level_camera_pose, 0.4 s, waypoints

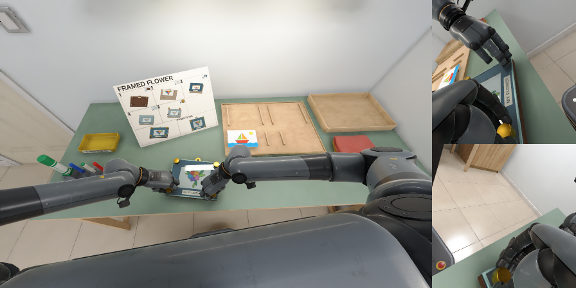R -9 667 191, -1 100 0, -89 -1 -45, 15, tips 15 32 122, 25 63 124, 6 63 123, -13 40 59. L -196 667 207, 0 100 0, -97 0 -23, 14, tips 18 -32 123, 25 -63 124, 6 -64 124, -13 -40 59. Base. Head -9 57. Camera 1470, 0 84 54, 100 0 0
R498667298499600500411499455015t500500500i500500500m500500500r500500500 L451667302500600500403500477014t500500500i500500500m500500500r500500500 B500500500 E500500

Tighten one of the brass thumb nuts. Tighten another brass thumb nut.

R498666298499600501404499527000t505526489i499485495m500487495r500502497 L452666302500600499412500548000t503471488i499514495m500514494r500499498
